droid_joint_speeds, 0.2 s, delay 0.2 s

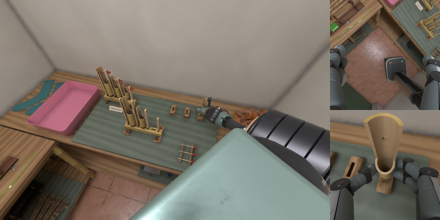R joints -16 41 77 -3 -29 154, 440 -622 119, 58 -46 -67, -62 -79 0, 22, tips 0 -20 145, 12 18 147, -12 20 146. L joints 34 113 113 -54 87 -74, 387 398 720, 39 -19 -90, -16 -98 14, 126, tips 0 75 145, 12 -74 147, -12 -74 147. Torso joints 902. Base. Head -38 52. Camera 112 -46 877, 49 -38 -78, -61 -79 0

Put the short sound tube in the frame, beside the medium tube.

[0.35, -0.09, 0.34, 0.89, -0.84, -1.48, 0.95, 0.000, 0.000, 0.000, 0.000, 0.000, 0.000, 0.000, 0.000, 0.000, -0.01, 0.01, 0.00, 0.00, -0.01, 0.00, 0.00, 0.000, 0.000, 0.000, 0.000, 0.000, 0.000, 0.000, 0.000, 0.000, 0.000, 0.000, 0.000, 0.00, 0.00, 0.00]
